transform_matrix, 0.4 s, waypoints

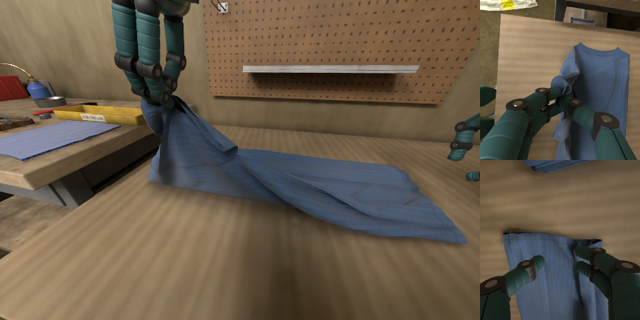R 528 -315 119, 15 0 -99, -99 0 -15, 40, tips 0 -29 145, 12 28 146, -12 28 147. L 396 183 234, 9 28 -96, 100 2 10, 0, tips 0 6 146, 12 -4 148, -12 -2 147. Base. Head 14 30. Camera 196 22 265, 84 21 -50, 24 -97 0
right matrix: 0.005 -0.989 0.151 0.528 -1.000 -0.004 0.004 -0.315 -0.003 -0.151 -0.989 0.119; gripper: 0.040; thumb: 0.000 -0.029 0.145; index: 0.012 0.028 0.146; middle: -0.012 0.028 0.147
left matrix: -0.047 0.995 0.086 0.396 0.959 0.021 0.283 0.183 0.280 0.096 -0.955 0.234; gripper: 0.000; thumb: 0.000 0.006 0.146; index: 0.012 -0.004 0.148; middle: -0.012 -0.002 0.147
base: 0.000 0.000 0.000
head: 0.245 0.522

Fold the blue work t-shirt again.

right matrix: 0.004 -0.988 0.152 0.528 -1.000 -0.004 0.003 -0.315 -0.003 -0.152 -0.988 0.120
left matrix: -0.128 0.989 0.078 0.352 0.953 0.101 0.285 0.183 0.274 0.111 -0.955 0.224; thumb: 0.000 -0.027 0.122; index: 0.012 0.025 0.130; middle: -0.012 0.025 0.130
head: 0.243 0.522
